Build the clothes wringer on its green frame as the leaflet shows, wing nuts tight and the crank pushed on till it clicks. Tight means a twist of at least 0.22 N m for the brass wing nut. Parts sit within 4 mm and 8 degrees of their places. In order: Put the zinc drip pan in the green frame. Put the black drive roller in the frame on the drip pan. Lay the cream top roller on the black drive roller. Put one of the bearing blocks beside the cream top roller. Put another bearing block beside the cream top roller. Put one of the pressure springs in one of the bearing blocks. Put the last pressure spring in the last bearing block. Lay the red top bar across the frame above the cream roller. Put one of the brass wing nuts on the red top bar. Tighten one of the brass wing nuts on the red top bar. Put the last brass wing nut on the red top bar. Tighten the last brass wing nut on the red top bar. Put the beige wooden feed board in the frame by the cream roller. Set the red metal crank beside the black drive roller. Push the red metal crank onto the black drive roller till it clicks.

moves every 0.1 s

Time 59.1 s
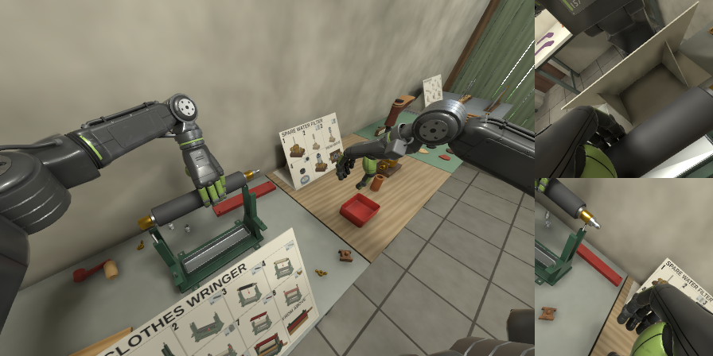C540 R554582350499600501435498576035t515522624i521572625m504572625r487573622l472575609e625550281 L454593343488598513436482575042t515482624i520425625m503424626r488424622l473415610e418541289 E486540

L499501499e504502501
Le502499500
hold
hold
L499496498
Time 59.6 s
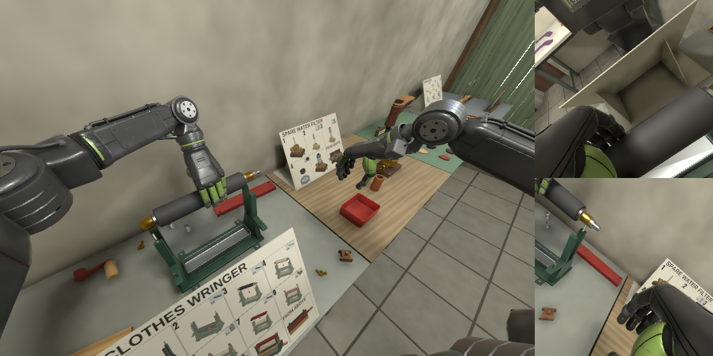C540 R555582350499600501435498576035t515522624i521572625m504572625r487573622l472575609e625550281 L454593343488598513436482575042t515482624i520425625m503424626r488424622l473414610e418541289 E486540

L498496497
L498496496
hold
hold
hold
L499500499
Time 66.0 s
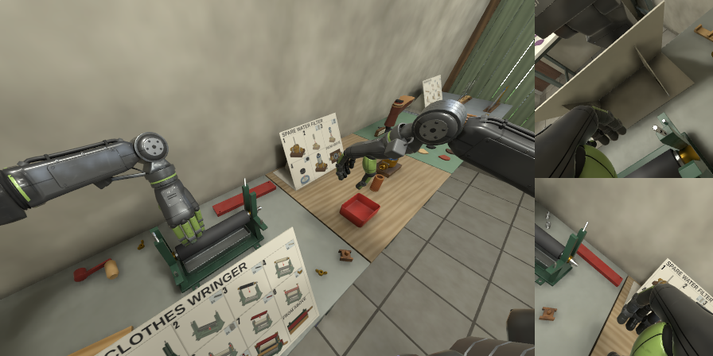C540 R555581350498600501435498576035t515522624i521572625m504572625r487573622l472575609e625550281 L439604325489598516435481573075t515498624i521408626m504408625r488408622l473410609e395545276 E486540

L469467470499499499500e471485469
L466474466499499499500e471490466
L464480463498499499500e471495462
L464489461498499499500e473501461
L465496459498500498500e475505459
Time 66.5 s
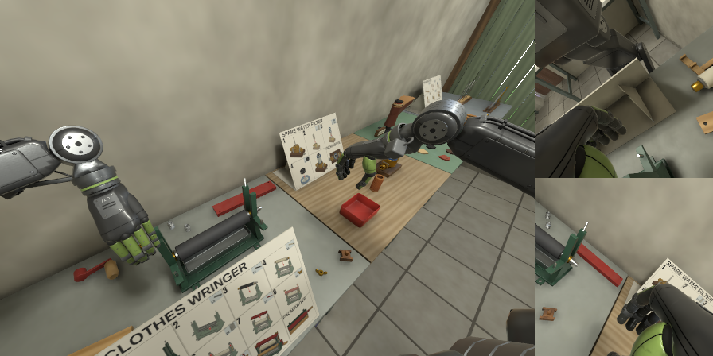C540 R555581350499600501435498576035t515522624i521572625m504572625r487573622l472575609e626550282 L422594305491599514433484573075t515498624i521408626m504408625r488408622l473410609e380541256 E486540

L466502458498500498500e478508459
L468508458497499499500e481509458
L469513458497499499500
L471515459497500499500
L473518459497500499500
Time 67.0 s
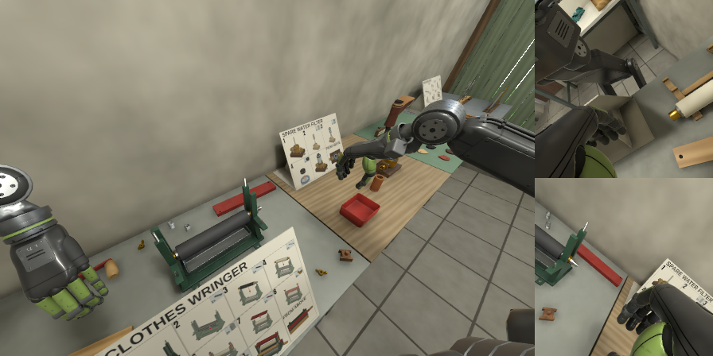C540 R555581351499600501435498576035t515522624i521572625m504572625r487573622l472575609e626550282 L408600284494599511432488573075t515498624i521408626m504408625r488408622l473410609e371546231 E486540

L474520459498500499500
L475522458497500498500
L477523459497501498500
L478525460497501499500
L479526460
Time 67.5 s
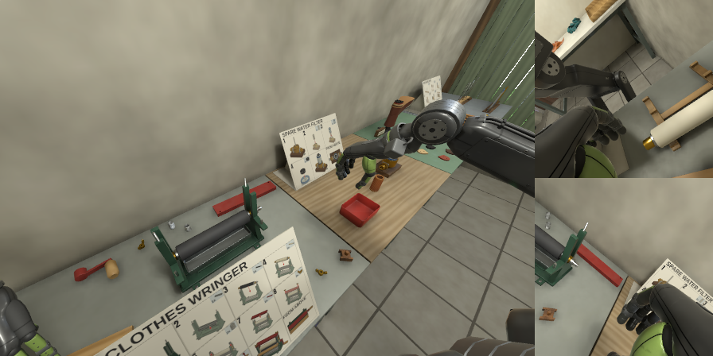C540 R555581351499600501435498576035t515522624i521572625m504572625r487573622l472575609e626550282 L394615260497600506433494574075t515498624i521408626m504408625r488408622l473410609e370553209 E486540

L480527460497500499500
L481528460497501499500
L483529461
L484530461498501500500
L485531461498502500500
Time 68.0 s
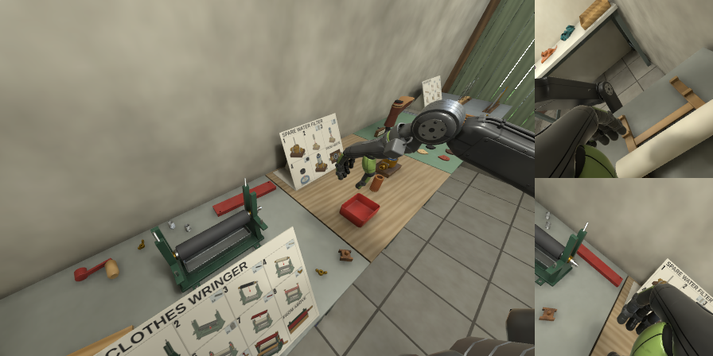C540 R555581351499600501435498576035t515522624i521572625m504572625r487573622l472575609e626550283 L385631238499600502434498575075t515498624i521408626m504408625r488408622l473410609e374555192 E486540

Re501500500 L486531463498502500500e507503481
L490526471
L494520480499501500500
L497511488
hold
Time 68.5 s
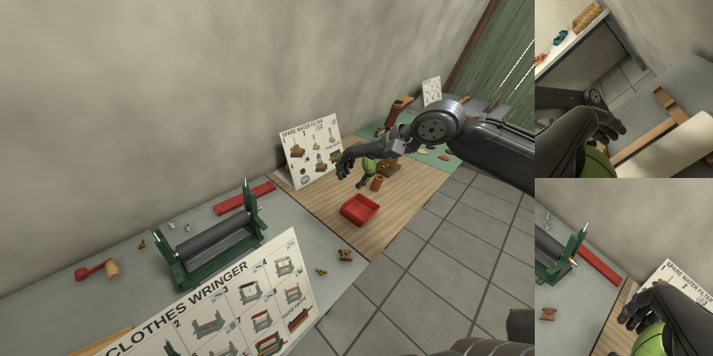C540 R555581351499600501435498576035t515522624i521572625m504572625r487573622l472575609e626550283 L381643226499600500436499577075t515498624i521408626m504408625r488408622l473410609e376556186 E486540

hold
hold
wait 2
L501500501
hold
hold
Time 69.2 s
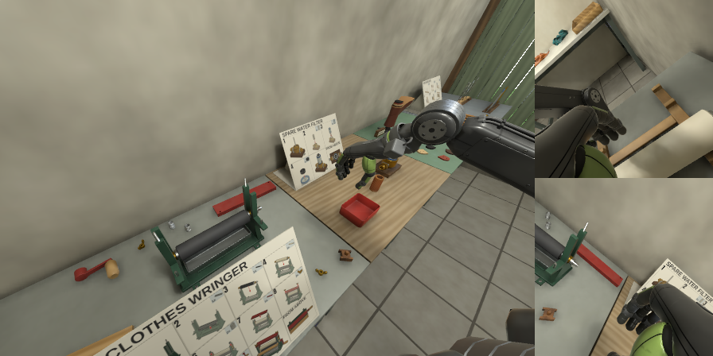C540 R555581351499600501435498576035t515522624i521572625m504572625r487573622l472575609e626550283 L381643227499600500436499577075t515498624i521408626m504408625r488408622l473410609e376556187 E486540

hold
L500510500
L500522500501499500500
L500526500
L501524499
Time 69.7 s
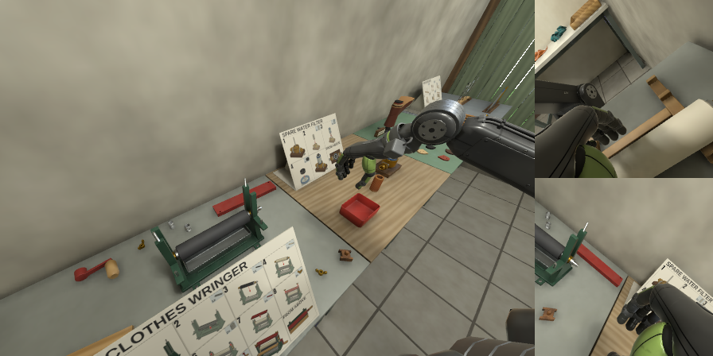C540 R555581351499600501435498576035t515522624i521572625m504572625r487573622l472575609e626550283 L381652227498600500435499576075t515498624i521408626m504408625r488408622l473410609e374556191 E486540

L501520500
L501514500
L501507499
hold
hold
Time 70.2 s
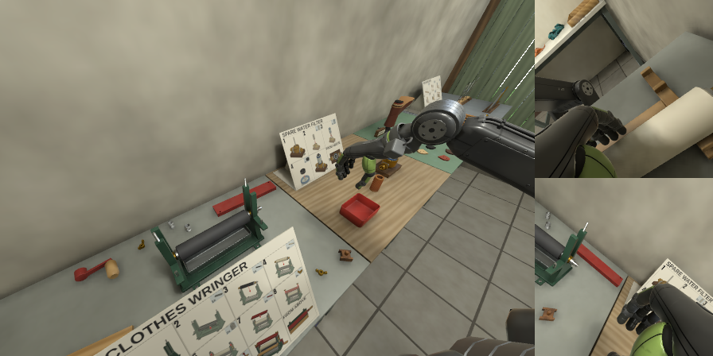C540 R555581351499600501435498576035t515522624i521572625m504572625r487573622l472575609e626550282 L381658226498600500435499576075t515498624i521408626m504408625r488408622l473410609e372557196 E486540

L500498500
Lt500493500i500504500m500505500r500504500l500504500
Ll500504500
Lt500494500i500504500m500505500r500504500l499503500
Lt500494500i500504500m500505500r500504500l499499499
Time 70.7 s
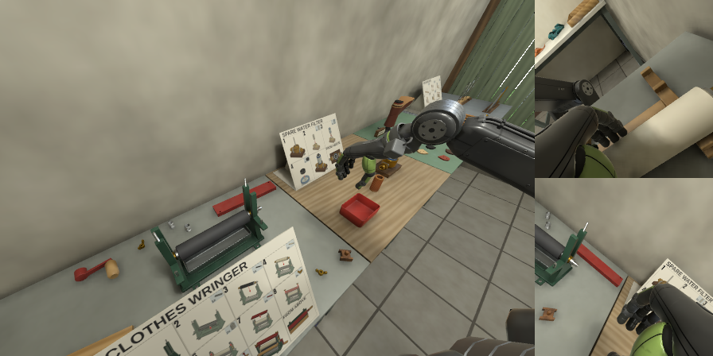C540 R555581351499600501435498576035t515522624i521572625m504572625r487573622l472575609e626550282 L381658227498600500435499576064t515492624i521413626m504414625r488412622l473417611e372557196 E486540

Lt500495500i500504500m500505500r500504500l499497498
Lt500495500i500504500m500505500r499504500l499497498
Lt500496500i500504500m500505500r499505500l499492498
Lt500496500i500504500m500505500r500505500
Lt500496500i500505500m500505500r500505500
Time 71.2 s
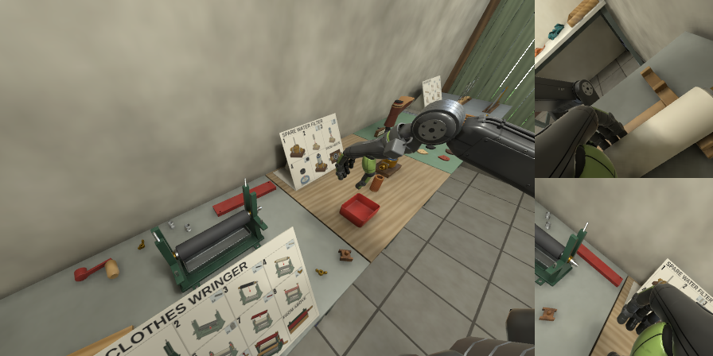C540 R555581351499600501435498576035t515522624i521572625m504572625r487573622l472575609e626550282 L381658227498600500435499576051t515485624i521418626m504421625r487419622l473412610e372557196 E486540

Lt500496500i500505500m500505500r500505500
Lt500501500i500505500m499500500r500505500
Li500505500r500506500
Lt500492499i500504499m500503499r500502499
Lt502471494i500513498m501509498r500504499l500501500
Lt504455484i500522494m501513496r501506498l500502501
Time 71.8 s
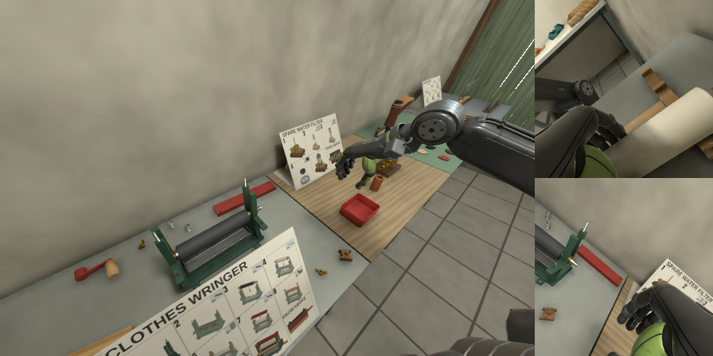C540 R555581351499600501435498576035t515522624i521572625m504572625r487573622l472575609e626550283 L381658226498600500436499576046t515484624i521424625m504423625r487423622l472410609e372557196 E486540

Lt505452480i500526493m500514496r501507499l500503501
Lt505452480i499527492m500516496l500503501
Ll500501500
L501498499500499500500
hold
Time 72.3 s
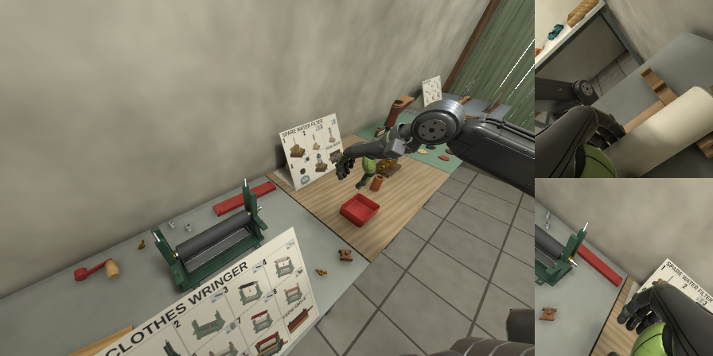C540 R555581351499600501435498576035t515522624i521572625m504572625r487573622l472575609e626550282 L381658227498600500436499577042t515481624i520424625m504423625r488423622l472413610e372557196 E486540

Ll500501500
L501496499
L501485500500499500500
L502472502500497500500
L505458509500490501500
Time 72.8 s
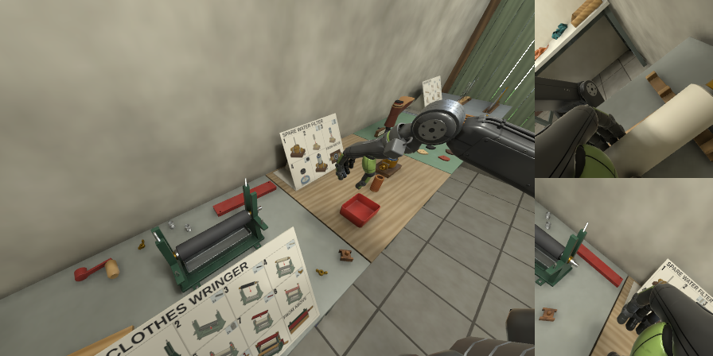C540 R555581351499600501435498576035t515522624i521572625m504572625r487573622l472575609e626550282 L382651227499600500433499574042t517481624i520424625m503424625r488424622l472414610e374556193 E486540

L509447515499484501500r500507499l500501500
L511446518499482501500
L512451519499481502500
L513455520499481502500
L513458519499481501500
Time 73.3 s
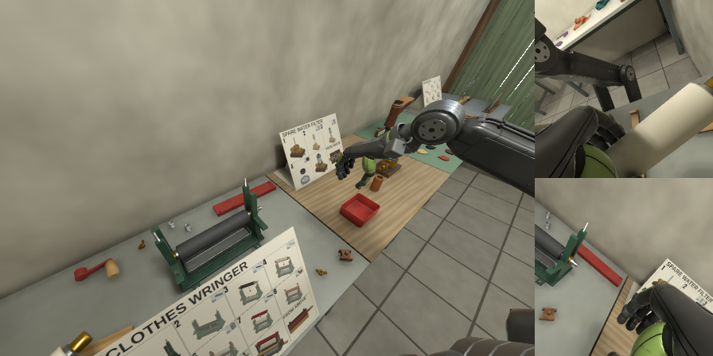C540 R555581351499600501435498576035t515522624i521572625m504572625r487573622l472575609e626550283 L387628237497600499413498550042t518481624i520424625m503424625r487424622l472415610e377555185 E486540

L513460519499481501500t501453479i501528492r501507498l500501500
L514462518499481501500
L515463519499481501500
L514465518499480501500
L514466519499480502500
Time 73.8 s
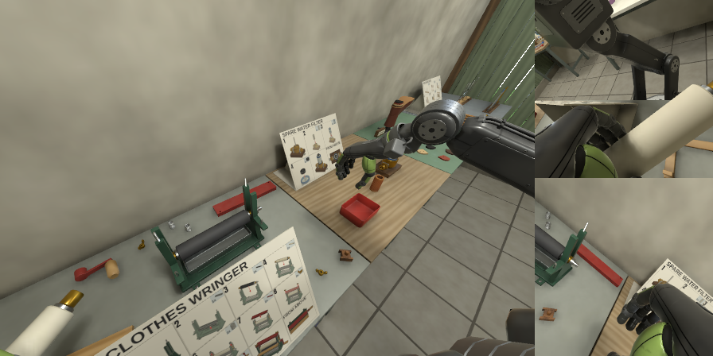C540 R555581351499600501435498576035t515522624i521572625m504572625r487573622l472575609e626550282 L394607249496600495401497512042t517481624i521424625m504424625r487424622l472416610e377555185 E486540

L515467518499481502500
L515468519500481501500
L515470519500480501500
L516471519499480501500
L516471519499481501500
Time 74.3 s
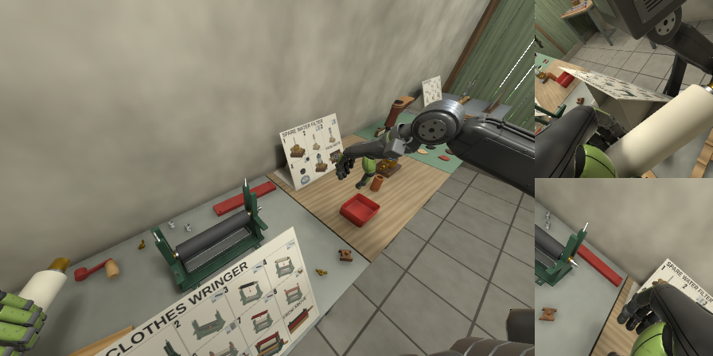C540 R555581351499600501435498576035t515522624i521572625m504572625r487573622l472575609e626550282 L401593260497600492403495476042t517481624i521424625m504424625r487424622l472416610e375555188 E486540

L516472520500481501500t500453479m501516495r501507499l500501500
L517473520500480502500
L517474520500480502500
L518476521500481501500
L518477522500480501500
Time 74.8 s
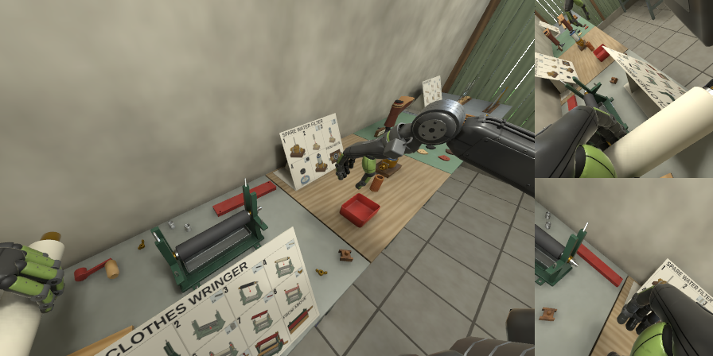C540 R555581351499600501435498576035t515522624i521572625m504572625r487573622l472575609e626550282 L409581270498599490416492446042t515481624i521424625m504424625r488423622l472417610e373553196 E486540

L518478522499480501500
L518479522499480501500
L519480523500480501500
L520481524500480501500
L520482524500481501500
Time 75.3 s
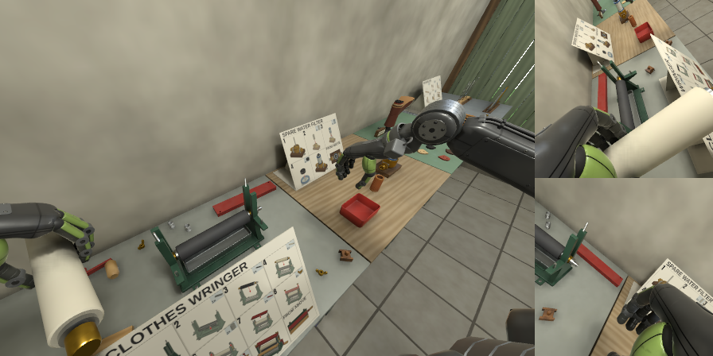C540 R555581351499600501435498576035t515522624i521572625m504572625r487573622l472575609e626550282 L419572285500599487444489418042t515481624i521424625m504424625r488423622l472417610e370549210 E486540

L520484525500481501500e501484533
L520486526500480501500t503453480i499527492
L520488527500480501500
L521491527500480501500
L521493528500480501500
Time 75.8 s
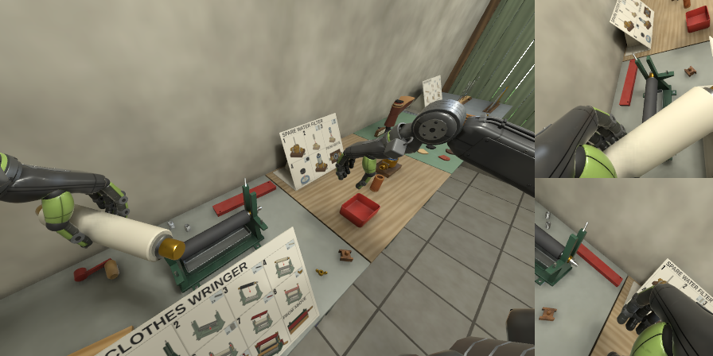C540 R555581351499600501435498576035t515522624i521572625m504572625r487573622l472575609e626550282 L430567300503599486477487403042t515481624i521424625m504424625r488423622l472417610e371540229 E486540

L521494529500481501500
L521497529500481501500
L521500530500480501500
L521503530500480501500
L521505531500481501500e524488538
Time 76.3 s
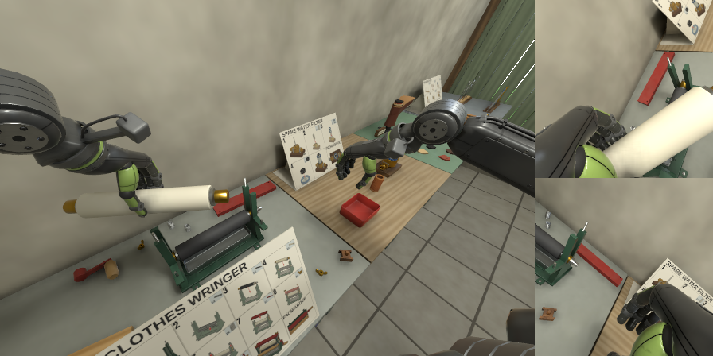C540 R555581350499600501435498576035t515522624i521572625m504572625r487573622l472575609e626550282 L441569317506599486513485402042t515481624i521424625m504424625r488423622l472417610e380533251 E486540

L520508531499481501500t504453479e527490538
L520511532499481501500e528494537
L519516532500480501500e531499537
L518520532500480501500e531503534
L517525530500481500500e532507532
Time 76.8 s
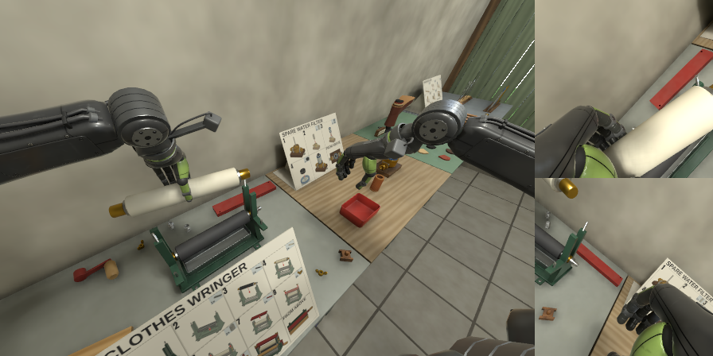C540 R555582350499600501435498576035t515522624i521572625m504572625r487573622l472575609e625550281 L451580335510599487548484414042t516481624i521424625m504424625r488423622l472417610e395530271 E486540

L514528527500483501500e529511528
L509527518500486501500e524512522
L505523510500489500500e515512514
L501512503500494500500e507509507
Le503504503
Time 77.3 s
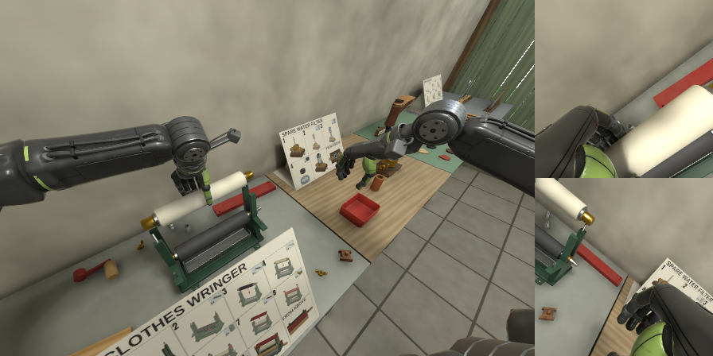C540 R555582350499600501435498576035t515522624i521572625m504572625r487573622l472575609e625550281 L454593343511599487564483425042t516481624i521424625m504424625r488423622l472417610e405536281 E486540

hold
hold
hold
hold
L499496498
hold
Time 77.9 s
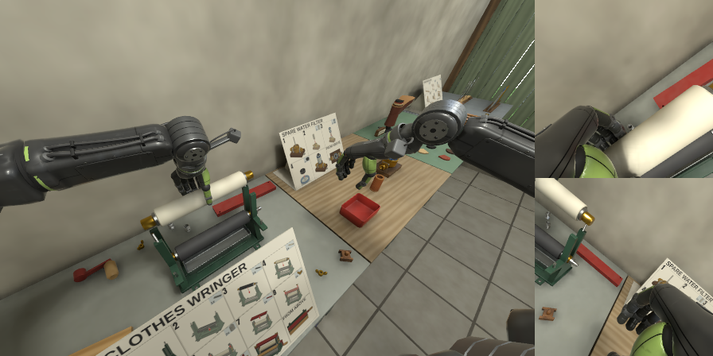C540 R555582350499600501435498576035t515522624i521572625m504572625r487573622l472575609e625550281 L454593343511599488564483425042t516481624i521424625m504424625r488423622l472417610e405536281 E486540

hold
L498495498
hold
hold
L499499498501501499500
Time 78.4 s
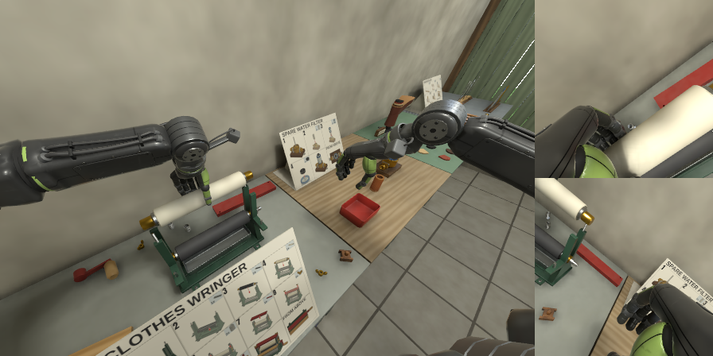C540 R555582350499600501435498576035t515522624i521572625m504572625r487573622l472575609e625550281 L454593343511599488564483425042t516481624i521424625m504424625r488423622l472417610e404536281 E486540

L498503497501503499500
L498509497
L498512498
L499512499
L499510499e503505503
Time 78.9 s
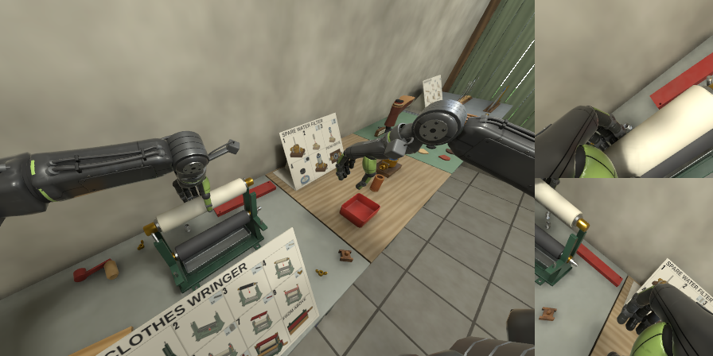C540 R555582350499600501435498576035t515522624i521572625m504572625r487573622l472575609e626550281 L454600343511599488562483423042t516481624i521424625m504424625r488423622l472417610e403540281 E486540

L500508498e502504502
L500506498e502504502
L499505498e500505501
L499506498e501507502
R499498498 L499508498e501508502
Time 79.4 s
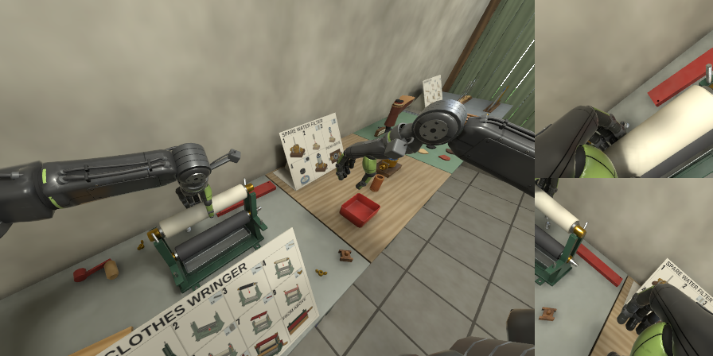C540 R555581350499600501435498576035t515522624i521572625m504572625r487573622l472575609e625550281 L454606343511599488562483423042t516481624i521424625m504424625r488423622l472417610e403543281 E486540

L499511499e501509502
L499517499e503509503
L500524498e504513504
L500526498e504515504
L500523499
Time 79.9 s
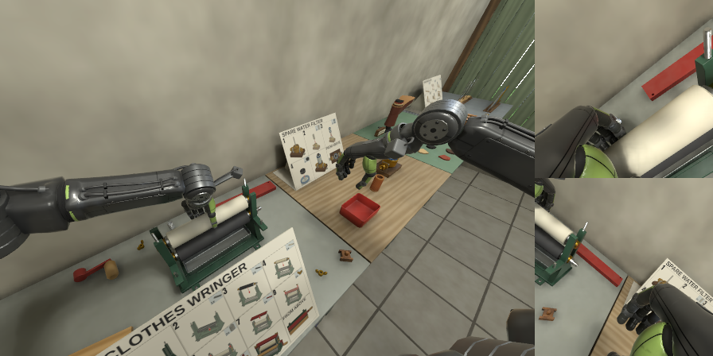C540 R555581350499600501435498576035t515522624i521572625m504572625r487573622l472575609e625550281 L454619343511599488562484423042t516481624i521424625m504424625r488423622l472417610e404549283 E486540

L499516499
L499509498
L499501498
hold
hold
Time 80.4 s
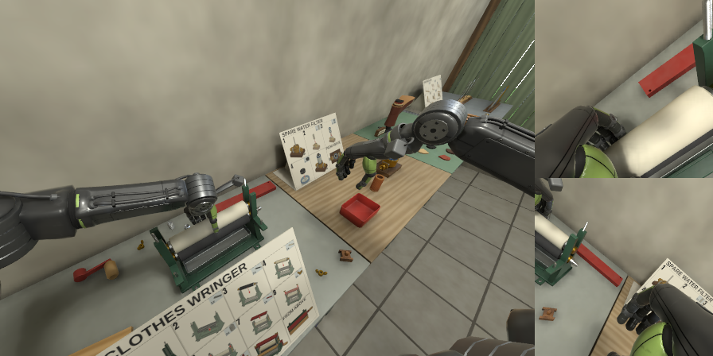C540 R555581350499600501435498576035t515522624i521572625m504572625r487573622l472575609e625550281 L454624342511599488562484423042t516481624i521424625m504424625r488423622l472417610e404552283 E486540

L500498499t501463487i499521495m500513496r500506499
Lt500487498i500507499m500505499r500502500
Lt500501500i500499500m500499500r500499500l500499500
Lt500503500i500497500m500497500r500497500l500497500
Lt500504500i500495500m500495500r500495500l500494500
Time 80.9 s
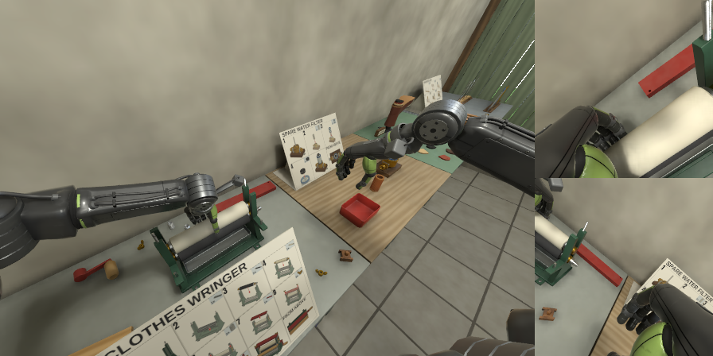C540 R555581350499600501435498576035t515522624i521572625m504572625r487573622l472575609e625550281 L454624343511599488562484423049t516484624i521421625m504421626r488421622l472415610e404553283 E486540

Lt500517499i500484499m500484499r500484499l500486496
Lt499514500i500485500m500487500r500489500l500490497
Lt499508500i500494500m500494500r500494500l500496498
L498498499i500502500m500501500r500501500l500503501
L498491499t500498500i500504500l500504502
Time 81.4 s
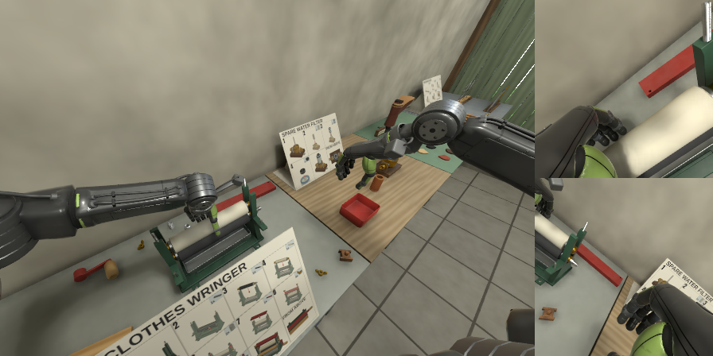C540 R555582350499600501435498576035t515522624i521572625m504572625r487573622l472575609e625550281 L453624343511599488562484423073t515497624i521410625m504410625r487410622l472407607e404552283 E486540

L499482498
L500475498m500501500
L499472498
L499473499e499485498
L499478499
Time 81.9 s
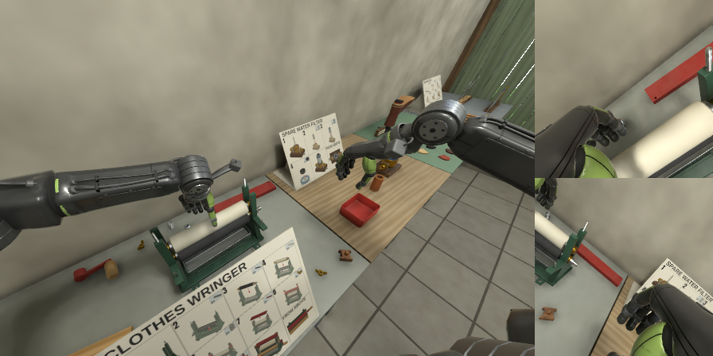C540 R555581350499600501435498576035t515522624i521572625m504572625r487573622l472575609e625550281 L453611343511599488562484423070t515496624i521411625m504411625r487410622l472409608e403546282 E486540

L500487499
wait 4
L499499498
hold
hold
hold
R491512499499498501500t500489500i500511500m500512500r500511500l501508500 L488490492501504500500
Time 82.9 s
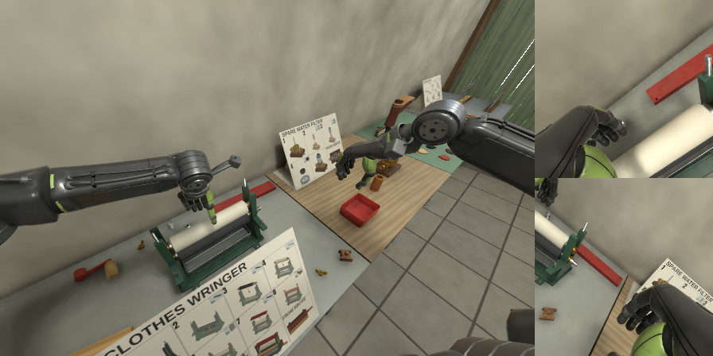C540 R555581350499600501435498576035t515522624i521572625m504572625r487573622l472575609e625550281 L453609343511599488562484423070t515496624i521411625m504411625r487410622l472409608e403544282 E486540

R483527498497495502500 L477481485502508500500
R476536497496493503500i500509500l500507500 L469473481502511501500
R473540498496492504500t500496500l499505500e491501516 L466469478502514501500
R472544499495491505500e489501520 L464469476503516501500
R472544499494490505500 L463471475503517501500
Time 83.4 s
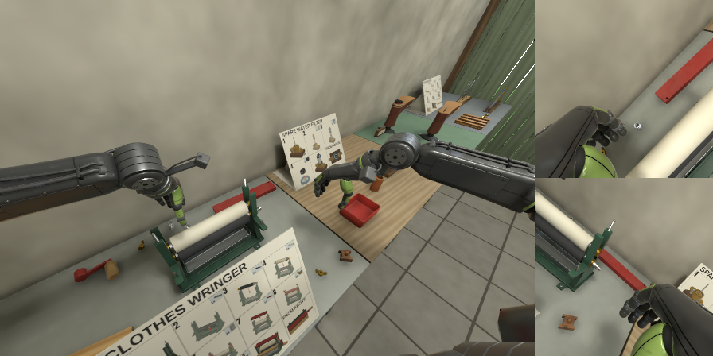C540 R542602350493599492425500566058t515510624i521583625m504584625r487583622l472586610e622551289 L438597333507599490543488411070t515496624i521411625m504411625r487410622l472409608e386539265 E486540

R472544498493489505500 L463476474503517501500
R472544498493489506500 L461479474503517501500e470500446
R473544498494489506500 L459483473503517501500
R474544498494490505500 L458486473503517501500
R476545498495491505500e475522525 L457490473503517501500
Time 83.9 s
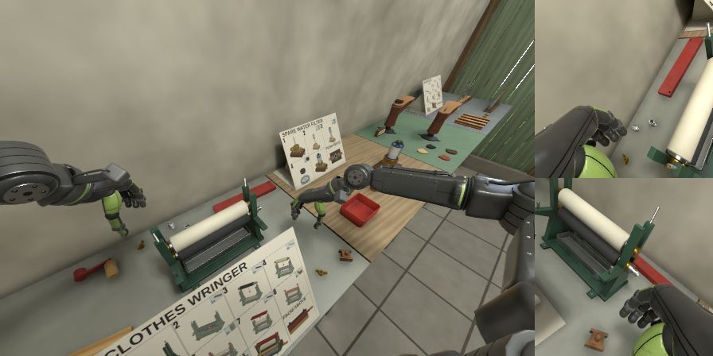C540 R529623349488597478414500551058t515510624i521583625m504584625r487584622l472586610e611558303 L420587320503600495516494402070t515496624i521411625m504411625r487410622l472409608e372541235 E486540

R479545499495492505500e475525521 L456492475503516501500
R486539499496493504500e479524515 L455492477503515501500
R493529498498495502500 L456491479503513500500
R498515499500498501500 L463492482502509500500
L473494486501506501500
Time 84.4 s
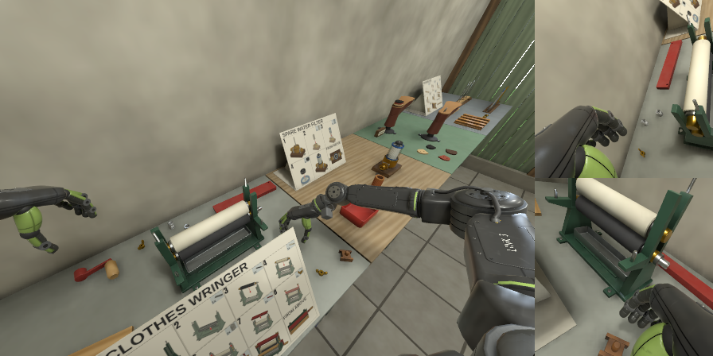C540 R521645348485594469408499540058t515510624i521583625m504584625r487584622l472586610e602569310 L395583306501600501489501401070t515496624i521411625m504411625r487410622l472409608e370549210 E486540

L487496492
L497498497
hold
hold
hold
